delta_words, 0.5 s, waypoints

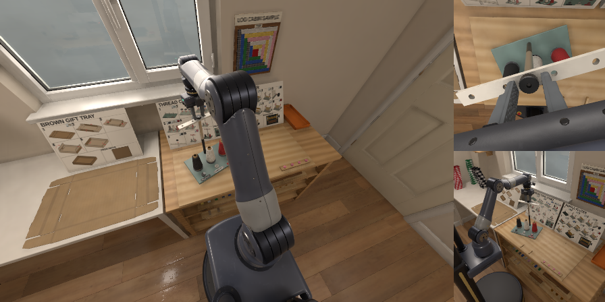R -137 463 594, 0 100 0, 81 0 59, 34. Base. Camera 1533, 0 78 63, 100 0 0

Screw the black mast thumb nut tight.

R right 0 tipaway 0 close 16 B500500500
